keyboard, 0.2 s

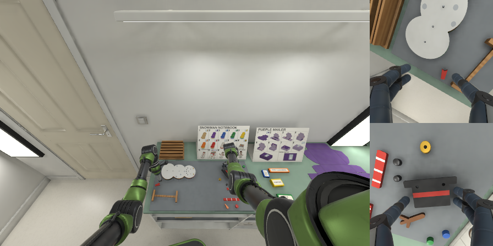R 345 954 468, 0 100 0, -50 0 87, 86, tips 0 -52 146, 12 51 147, -12 51 147. L -186 885 425, 1 99 15, 39 14 -91, 81, tips 0 50 145, 12 -48 147, -12 -48 147. Base. Camera 1849, 0 68 73, 100 0 0

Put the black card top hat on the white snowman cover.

R> x5 thumb 0 4 0 index 0 -4 0 middle 0 -4 0
